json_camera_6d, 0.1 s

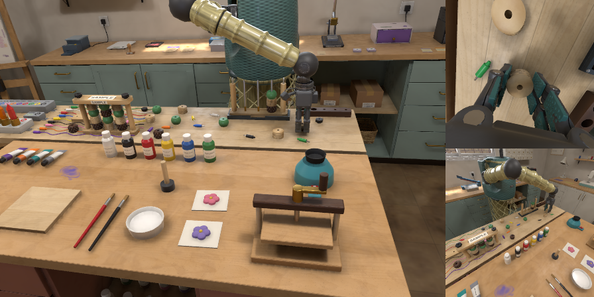R 301 -89 1267, 7 86 51, 19 -51 84, 40. Base. Camera 1467, -7 -86 -51
{"arm": {"position": [0.301, -0.089, 1.267], "rotation": [-0.978, -0.036, 0.203, 0.193, -0.512, 0.837], "gripper": 0.040}, "base": [0.000, 0.000, 0.000]}

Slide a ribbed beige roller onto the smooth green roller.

{"arm": {"position": [0.293, -0.123, 1.256], "rotation": [-0.978, -0.037, 0.203, 0.193, -0.512, 0.837], "gripper": 0.030}, "base": [0.000, 0.000, 0.000]}
